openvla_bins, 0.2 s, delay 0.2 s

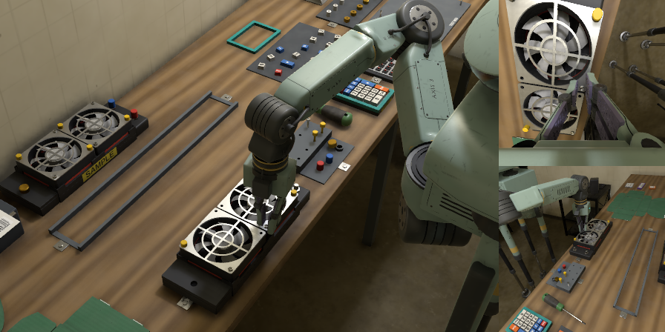R 36 100 1276, -1 73 68, 92 27 -28, 13. Base. Camera 1025, 1 -73 -68

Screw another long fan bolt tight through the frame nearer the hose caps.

126 127 129 128 69 73 29 128 128 128
